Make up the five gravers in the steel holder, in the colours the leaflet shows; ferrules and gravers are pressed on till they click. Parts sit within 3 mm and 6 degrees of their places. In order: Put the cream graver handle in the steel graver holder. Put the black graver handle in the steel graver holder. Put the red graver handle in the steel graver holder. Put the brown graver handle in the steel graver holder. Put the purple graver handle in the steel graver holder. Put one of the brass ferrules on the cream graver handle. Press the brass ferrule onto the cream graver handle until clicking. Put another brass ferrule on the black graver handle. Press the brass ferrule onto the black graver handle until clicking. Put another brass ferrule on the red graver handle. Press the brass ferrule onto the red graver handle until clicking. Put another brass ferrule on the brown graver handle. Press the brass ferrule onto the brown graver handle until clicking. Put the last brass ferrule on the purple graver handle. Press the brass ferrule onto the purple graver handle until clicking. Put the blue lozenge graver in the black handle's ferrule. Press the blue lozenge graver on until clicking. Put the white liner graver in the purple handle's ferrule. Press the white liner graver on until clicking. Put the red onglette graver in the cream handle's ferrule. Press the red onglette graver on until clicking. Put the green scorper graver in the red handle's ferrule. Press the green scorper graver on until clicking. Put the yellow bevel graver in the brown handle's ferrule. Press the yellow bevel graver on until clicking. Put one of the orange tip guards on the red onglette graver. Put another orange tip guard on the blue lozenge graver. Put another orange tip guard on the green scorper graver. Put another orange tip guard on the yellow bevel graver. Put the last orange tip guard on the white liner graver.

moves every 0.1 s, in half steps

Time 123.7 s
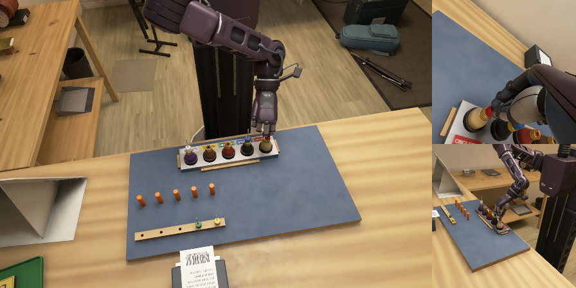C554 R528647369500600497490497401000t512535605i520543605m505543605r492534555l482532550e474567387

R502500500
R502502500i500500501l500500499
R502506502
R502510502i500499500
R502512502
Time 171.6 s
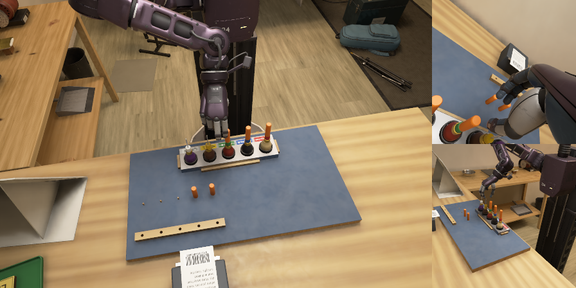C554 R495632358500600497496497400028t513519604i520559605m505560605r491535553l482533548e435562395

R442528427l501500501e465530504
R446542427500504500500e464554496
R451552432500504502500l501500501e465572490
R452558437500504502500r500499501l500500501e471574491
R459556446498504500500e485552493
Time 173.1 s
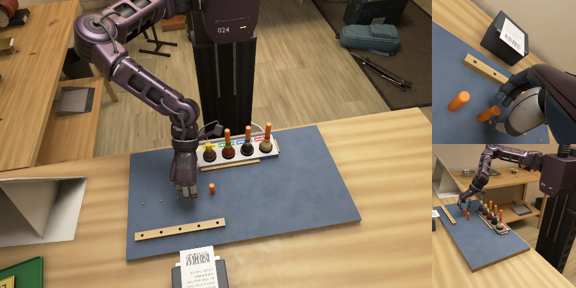C554 R476660333499600498490498401019t513524604i520556605m505555605r491534555l482533550e428586392

R502528502t500504500i500496500m500495500
R502518502t500504500i500496500m500494500
R502508502t500504500i500496500m500494500
Rt500504500i500496500m500494500
Rt500504500i500495500m500494500
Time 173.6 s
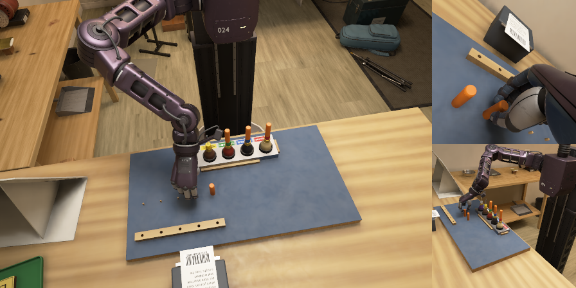C554 R476663333499600498490498401008t513528605i521550605m505547606r491534555l482533550e428589391

Rt500499500i499495500m500499499
Rt500503499i499499500m500498499
R502498502t500509497i499499499m500496498r500500499l500500499
R502488502r500500497l501500498e491506504
R503474505t500507498
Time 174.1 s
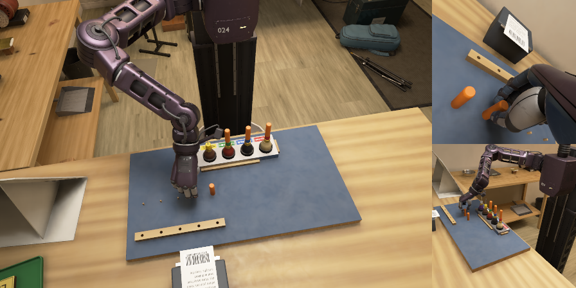C554 R476662333499600498490498401006t513529604i520550605m506546606r491534553l482533549e428589391

R504458511i499497499l501500498
R509442518r500500498l500500498
R514432535m499496498
R517428550t500507498r500501498l500501498
R522428561m499495498e489450518
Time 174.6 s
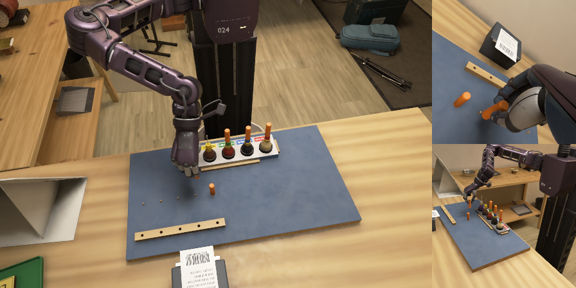C554 R479646341499600497490497401006t513529604i520550605m505546606r491534551l482533546e424582395

R523430565500500500500t500508498i500496499r500501498e493446519
R524434567l500501499e495454517
R524436567r500501498l500501499e499448518
R523446563e507436519
R520458556e513444517
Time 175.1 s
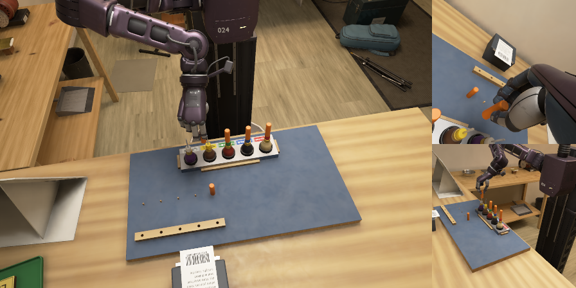C554 R485630358500600497490497401006t513529605i520549605m505546606r492536548l482535544e424568399

R517478542e508462512
R511494526e509478506
R506502513t500507498i499497499m500496498e504488503
Rt500506498i499498499m500497498r500500501
Rl500499500
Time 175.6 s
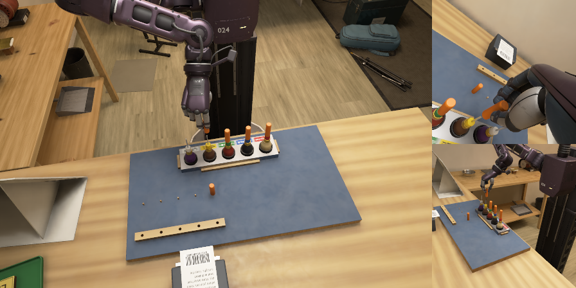C554 R486628363500600497490497401006t513529605i520549605m505546606r492536549l482535544e426562401

hold
Rl501499501
hold
R502506500498500500500
R500516500496500497500
R498524502496500497500
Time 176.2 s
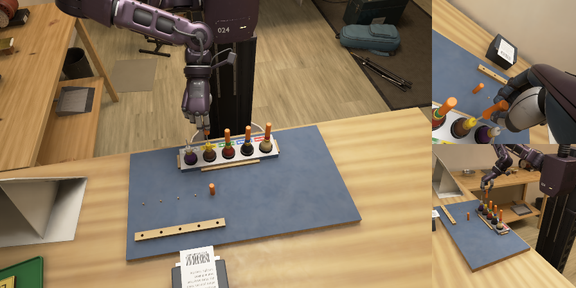C554 R486631362501600496490496401006t513529604i520550605m505546606r492536549l482534545e426564400

R500528502
R502532502498500500500t499505499m500497499r500499501
R504534501
R502534500
R502530502
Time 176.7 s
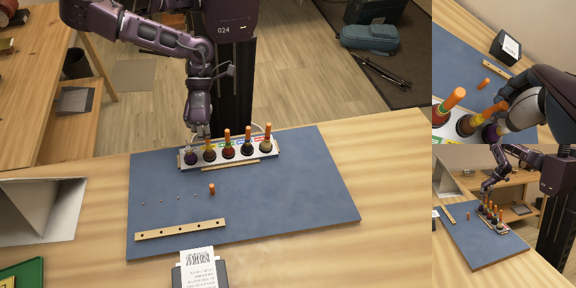C554 R486639362501600495490495401006t512529605i520549605m505546606r492535550l482534545e426569397

R502520502
R502512502e503502496
R502506502
R502502502
hold
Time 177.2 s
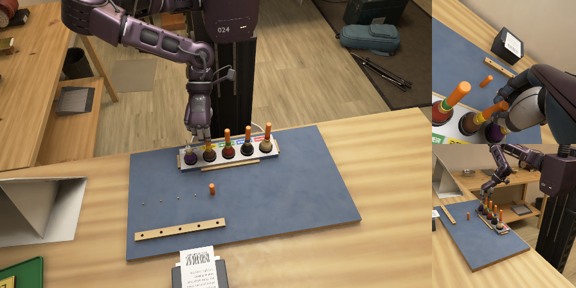C554 R486642363501600495490495401006t512529605i520549605m505546606r492535550l482534545e427571396

hold
hold
Rt500504499m500497499
R502496500t500502500i500499500m500499500
Rt500499500i500501500m500501500
R502494502t500497500i500504500m500503500
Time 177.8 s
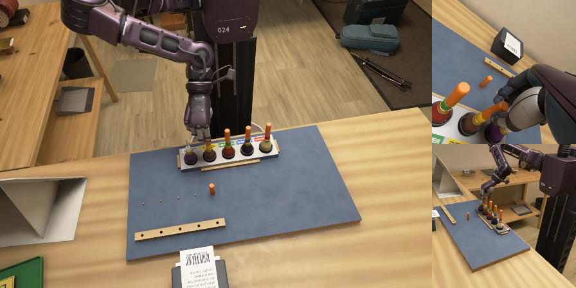C554 R486642362501600495490495401008t512528605i520550605m505547606r492535550l482534545e427570396

R502484502t500495500i500506500m500505500
R502470500t500489499i500511500m500514499r500500502l500500501
R503452492t500492499i500507500m500512499l500499502
R504446478502500500500m500507499l500499502
R508478446t500499500r500500502l500499502e513488498
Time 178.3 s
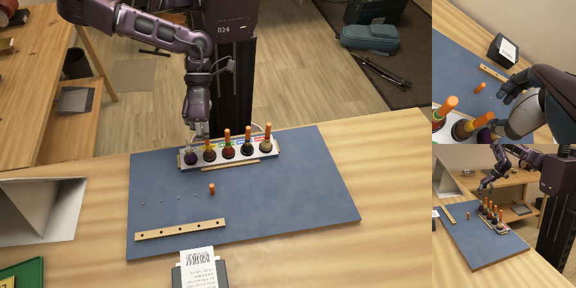C554 R486633360501600495490495401029t512518604i520560605m505560605r492535552l482533547e425566399

R511518419e528510479
R512552411502500502500r500500502l500500502
R511568419e531556461
R507572436e520566467
R504566456r500499501
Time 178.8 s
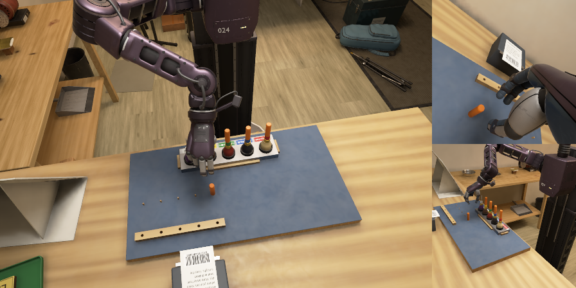C554 R488645340500600497490497401029t512518604i520560605m505560605r492535554l482532550e433575391

R502550476500500500500
R502536490
R502520498
hold
hold
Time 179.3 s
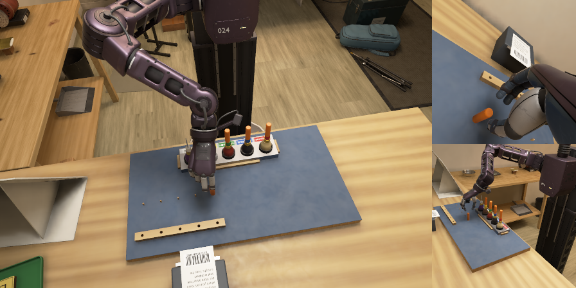C554 R488653336500600498490498401029t512518604i520560605m505560605r492534555l482532550e435581389

hold
R502514498t500505500i500495500m500495500
R503532496
R502538498t500505500i500495500m500495500
R500538500t500504500i500495500m500495500
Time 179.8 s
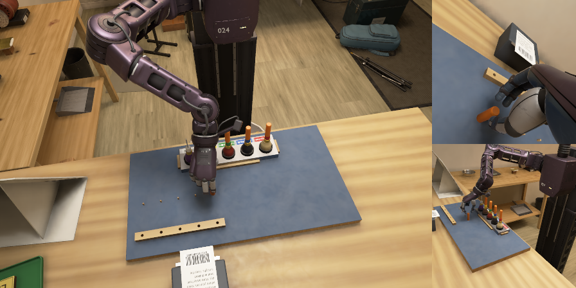C554 R488659335500600498490498401020t512523604i520555605m505555605r492534555l482532550e436585388

R502528502t500504500i500495500m500495500
R502518502t500504500i500495500m500495500
Rt500504500i500495500m500495500
Rt500504500i500495500m500495500
Ri500495500m500495500
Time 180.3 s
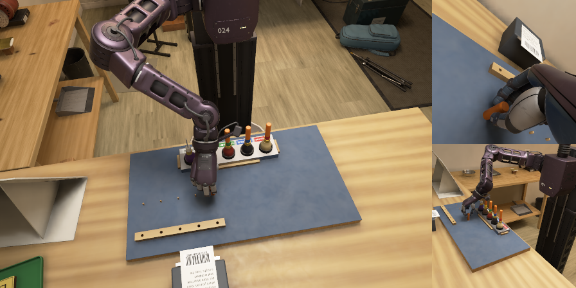C554 R488663335500600498490498401008t512527605i520548606m505548606r492534555l482532550e437588387

Ri500499499m500499499
R502500502t501507497i499497498m500498498r500500499l500501499
R502498502t501509497m500498498r500500497l501500498
R502488502t501509497i499496499m500496498l501500498
R502474502l501500498e497480504
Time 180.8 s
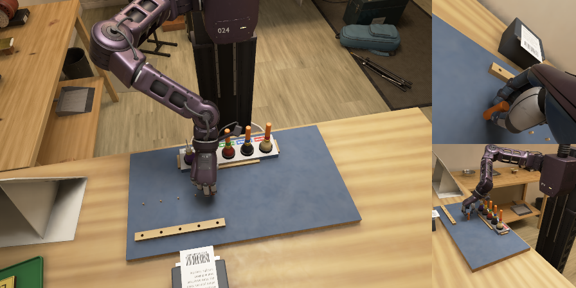C554 R488662335500600498490498401006t512529604i520548605m505548605r492534553l482533548e437587387

R497458508i499495499r500500498l500500498e490468508
R493444517t501507498r500500498
R484432532r500500498l500500498
R476428544
R470428552r500501498l500501499
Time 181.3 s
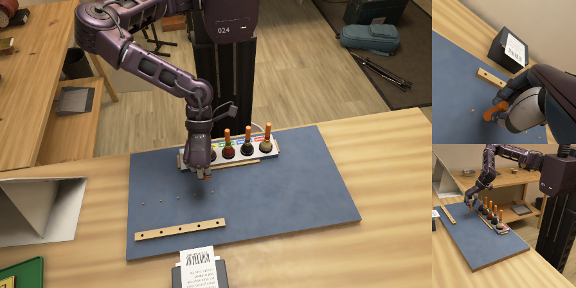C554 R485648341500600497490497401006t512529604i520547606m505548605r492533550l482533545e430578392

R468430555e452458542
R467432559
R467436559
R468448555r499501499l500501499
R473460548502502502500
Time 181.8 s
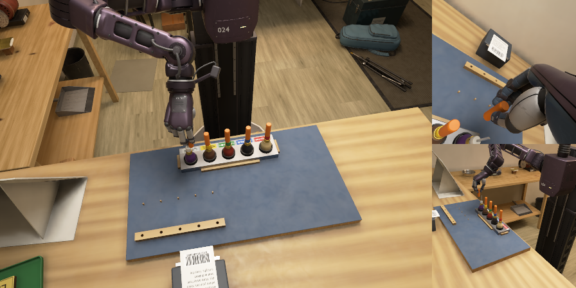C554 R476631355500600497490497401006t512529604i520547606m505548605r492535549l482534545e416570404

R481478535
R489494525
hold
R499500504
hold
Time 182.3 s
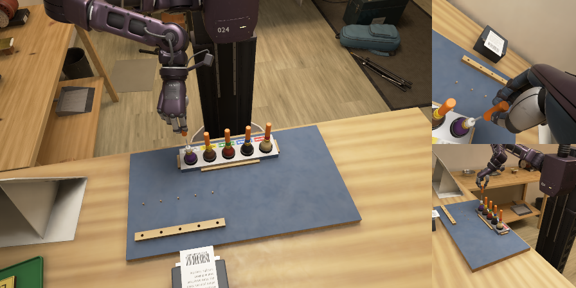C554 R473629361499600497489497401006t512529604i520547606m505548605r491535548l482535544e413570408

hold
R500510500495500495500
R500522500490500490500
R500528500491500492500
R500530502
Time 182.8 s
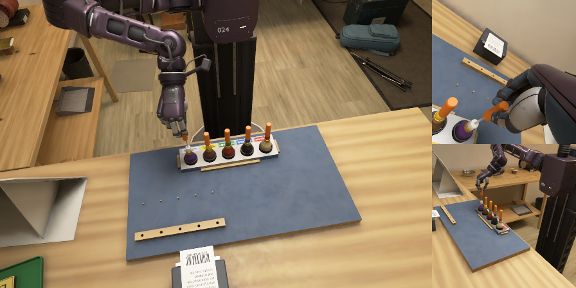C554 R472633360504600492489493401006t512529604i520547606m505548605r491535548l482535544e410574409

R502534502e501512494
R504536501e503510492
R504532501
R502524502
R500516502
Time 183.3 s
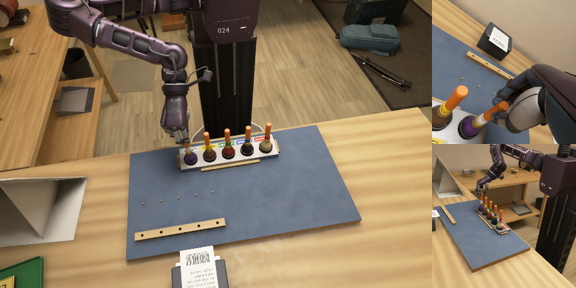C554 R472641360504600492489493401006t512529604i520547606m505548605r491535548l482535544e411577406

R502510502
hold
R502502500
R502500500
hold
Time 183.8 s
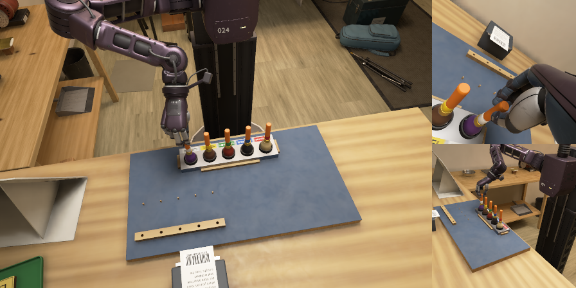C554 R472642360504600492489493401006t512529604i520547606m505548605r491535548l482535544e411578406

Rt502506499i499496499m500497500
R502498502t501502500i500499500m500499500
R502496502t500499500i500501500m500501500
R502496500t500497499i500503499m500503499
R502494500t500495499i500505499m500505499
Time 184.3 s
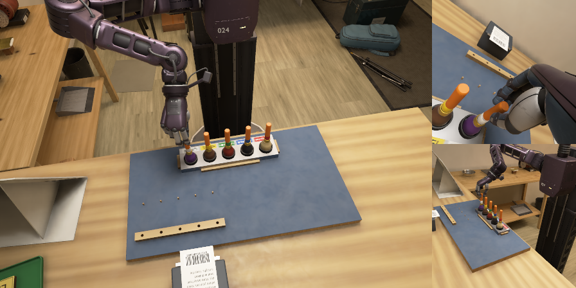C554 R472642360504600492489493401010t513526604i520549605m506550605r491535548l482535544e411578406

R502486500t500484499i501518499m500518499r500499503l500500501
R502476502t500487500i499517500m500515500r500499504l501498503
R503462507i499511500r500499503
R504448511502500502500t500498501l500499502
R508434522504500503500r500500502l500500501e501460516
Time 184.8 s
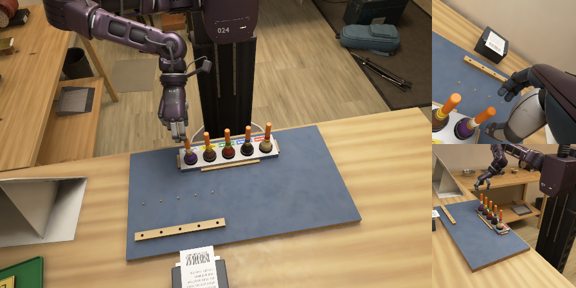C554 R472632362504600493489494401040t512513604i520565605m506565605r491534552l482533547e411574408

R512428533505500505500l500500501e503452519
R512434535l500500501e508446522
R510446532504500503500r500500502l500500501e508450522
R508464526506500503500l500500501e507462516
R507480518505500505500l501500501e509474508
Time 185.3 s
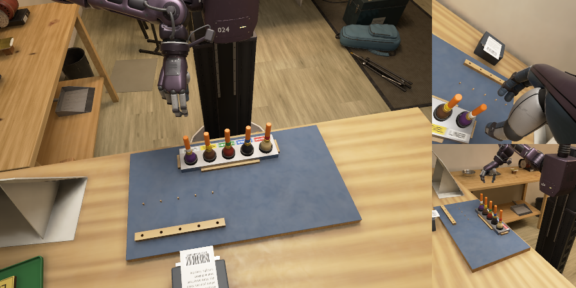C554 R474619369501600497489497401039t512513605i520565605m506565605r491534555l482533549e412562413

R504492509r500500501l501500501e508486503
Rl501500501
Rl500500501
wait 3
R502500500
hold
R502500500
hold
R504500501
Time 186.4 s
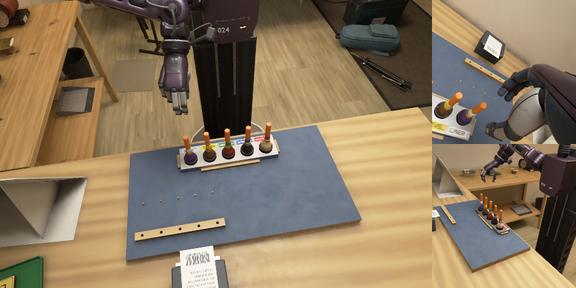C554 R475618370500600498489497401039t512513605i520565605m506565605r491534556l482533550e413560413

hold
hold
hold
hold
hold
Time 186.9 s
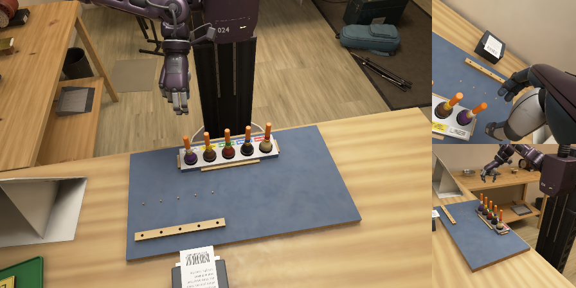C554 R475618370500600498489497401039t512513605i520565605m506565605r491534556l482533550e414560413

hold
hold
hold
hold
hold
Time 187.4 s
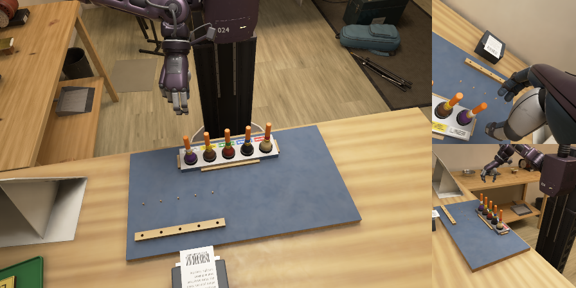C554 R475618370500600497489497401039t512513605i520565605m506565605r491534556l482533550e414560413

done
